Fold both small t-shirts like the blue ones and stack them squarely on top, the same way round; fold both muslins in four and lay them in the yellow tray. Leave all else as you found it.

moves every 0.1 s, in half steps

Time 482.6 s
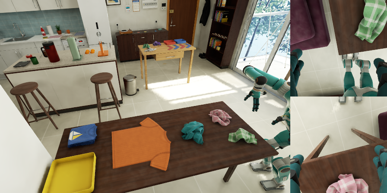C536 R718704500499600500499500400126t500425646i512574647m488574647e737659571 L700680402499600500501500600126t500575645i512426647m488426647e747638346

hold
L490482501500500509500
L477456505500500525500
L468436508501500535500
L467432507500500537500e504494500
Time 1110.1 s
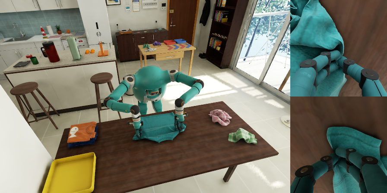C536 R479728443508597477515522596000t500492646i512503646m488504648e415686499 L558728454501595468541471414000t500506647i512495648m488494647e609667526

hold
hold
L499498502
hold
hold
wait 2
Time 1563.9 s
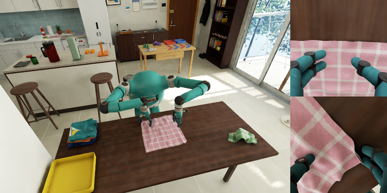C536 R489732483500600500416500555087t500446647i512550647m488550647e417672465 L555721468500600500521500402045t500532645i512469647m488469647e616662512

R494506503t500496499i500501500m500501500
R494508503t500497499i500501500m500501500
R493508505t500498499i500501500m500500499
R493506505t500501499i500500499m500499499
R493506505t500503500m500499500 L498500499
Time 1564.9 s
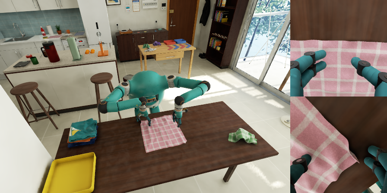C536 R487732485500600500416500555104t500439645i512563646m488558647e414672466 L555722467500600500521500402045t500532645i512469647m488469647e616662512

Ri500497500m500509499
Rt500500499m500505499
Rt500504500i500499500
Rt500509501i500497501m500495501
Rt500513502i500494502m500490502
Rt500515501i500491502m500488502
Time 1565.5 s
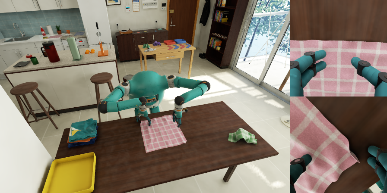C536 R486732485500600500416500555102t500442645i512561646m488562646e414672466 L555721467500600500521500402045t500532645i512469647m488469647e616662512

Ri500491502
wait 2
Rt500502500i500496500m500496500
Rt500500501i500497500m500498500
Rt500499500
R497504501t500498500i500499500
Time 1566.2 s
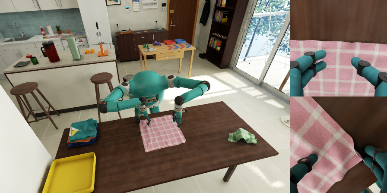C536 R486732485500600500416500555087t500452646i512556647m488555647e414672466 L555721468500600500521500402045t500532645i512469647m488469647e616662512

R489498508t500497500m500500499
R483484511m500501500
R484458505t500490499i500503499m500504499
R489446499t500491499
R495464497
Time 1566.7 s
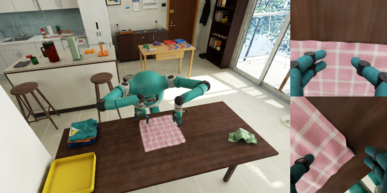C536 R483725487500600500416500555096t500443645i512557647m488557646e411668468 L555721467500600500521500402045t500532645i512469647m488469647e616662512

Rm500501500
hold
hold
R501500487500508500500t500509500i500493500m500493500
R503500474500518500500t500514500i500487500m500487500e496494503
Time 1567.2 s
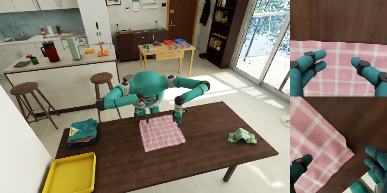C536 R483723485500600500419500558093t500445645i512555646m488555646e410667468 L555721467500600500521500402045t500532645i512469647m488469647e616662512

R503500470500522500500i500487500m500487500
R503498470500522500500i500487500m500487500
R501498469500520500500i500488500m500487500
R501498469500520500500t500503500i500488500m500488500
R503498470500520500500t500506500i500494500m500494500
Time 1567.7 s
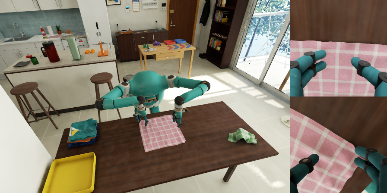C536 R484723476500600500432500573063t500455645i512536646m488536646e409666469 L555722467500600500521500402045t500532645i512469647m488469647e616662512

R503498470498522499500t500508500i500495500m500495500
R502500471498522499500t500512500i500496500m500496500
R502500471500520500500t500502500
R503498470500520500500t500502500
R503498470500520500500t500501500
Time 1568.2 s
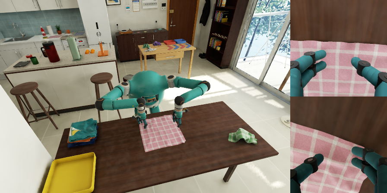C536 R485722468501600500447500585051t500463645i512532646m488531646e410667469 L555722467500600500521500402045t500532645i512469647m488469647e616662512

R503498470499522502500t500507499i500496499m500496499
R503498470499522502500t500501500i500499500m500499500
R503498470498520499500t500504500i500496500m500496500
R503498470498520499500t500500501i500501501m500502501e504492500
R502498471500520500500
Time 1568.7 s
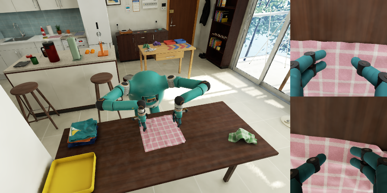C536 R485722460500600500465500594044t500468645i512529647m488529647e411666468 L555721467500600500521500402045t500532645i512469647m488469647e616662512

R503498470500522500500m500502500
R503500470500522500500
R502500471500520500500
R500500484
hold
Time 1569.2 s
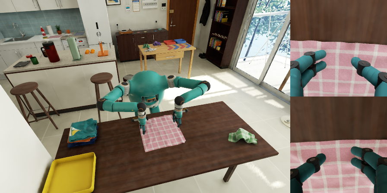C536 R486722454500600500479500598046t500468646i512530647m488531646e413666467 L555722467500600500521500402045t500532645i512469647m488469647e616662512

hold
hold
R503514499 L499514502500498500500
R505530498500498500500 L497530505
R505536498 L496538507502498501500
R505534498502496501500 L497536505502496501500
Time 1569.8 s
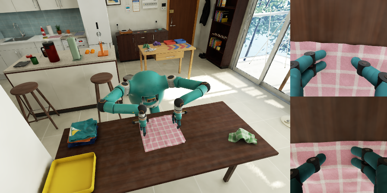C536 R487727454500600500478500598046t500468646i512530647m488531646e413669467 L555728468500600501522501403045t500532645i512469647m488469647e616664511

R505536498 L496536507
R504534497500498500500 L496534507500498500500
R502522501500498500500 L498522504500498500500
hold
hold
Ri500501500
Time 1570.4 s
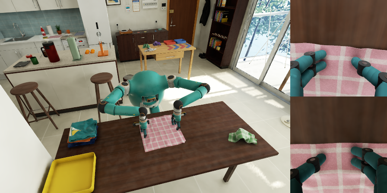C536 R488732453500600500476500597046t500468645i512530646m488530646e414672466 L554732469500600501524501403045t500532645i512470646m488470646e616667511

Rt500504500i500496500m500496500 L500506500t500496500i500504500m500504500
Rt500505500i500495500 Lt500495500i500505500m500505500
R500510500m500496500
Rt500505500i500495500m500496500 Lt500495500i500505500m500505500
Rt500505500i500496500m500496500 Lt500495500i500504500m500505500
Ri500496500m500496500 Li500504500
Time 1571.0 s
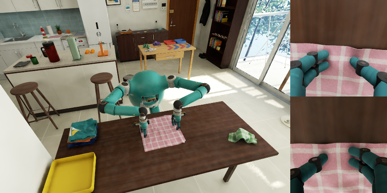C536 R488732453500600500476500597036t500472645i512525646m488525646e414672466 L554732469500600500524500403037t500529646i512475646m488476646e616667511

Rt500505500i500496500m500496500 Lt500495500i500504500m500505500
Rt500505500i500496500m500496500 Lt500495500i500504500m500505500
Ri500496500m500496500 Lt500495500i500504500
Rt500504500i500496500m500496500 Lt500494500i500504500m500505500
Rt500504500i500496500m500496500 Li500504500m500505500
